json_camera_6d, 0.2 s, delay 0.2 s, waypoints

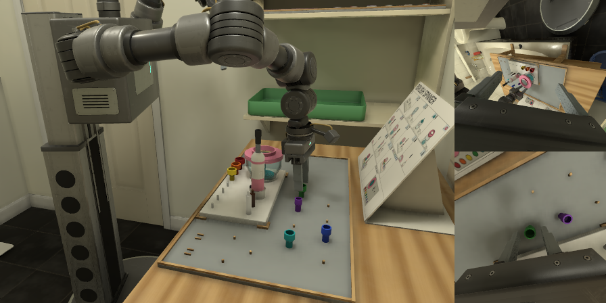R 193 79 898, 10 95 31, -46 32 -83, 44. L -45 -315 1173, -6 96 -28, 54 26 80, 110. Base. Camera 440, -2 -94 -35
{"right": {"position": [0.193, 0.079, 0.898], "rotation": [0.883, 0.061, -0.466, -0.460, 0.315, -0.830], "gripper": 0.044}, "left": {"position": [-0.045, -0.315, 1.173], "rotation": [-0.838, 0.107, 0.536, 0.543, 0.264, 0.797], "gripper": 0.110}, "base": [0.000, 0.000, 0.000]}

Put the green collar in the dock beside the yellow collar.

{"right": {"position": [0.194, 0.091, 0.902], "rotation": [0.882, 0.060, -0.467, -0.460, 0.316, -0.830], "gripper": 0.044}, "left": {"position": [-0.045, -0.316, 1.173], "rotation": [-0.838, 0.107, 0.535, 0.543, 0.264, 0.797], "gripper": 0.110}, "base": [0.000, 0.000, 0.000]}
